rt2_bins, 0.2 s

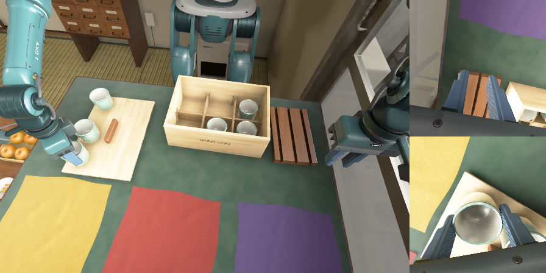R 598 -324 801, 0 -1 -100, -73 -69 0, 59. L 593 324 923, 0 0 -100, 0 -100 0, 26. Base. Camera 828 56 1342, -52 -5 -85, -12 99 2

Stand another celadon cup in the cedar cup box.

0 128 128 130 128 128 128 142 128 128 128 128 128 128 195 128 128 128
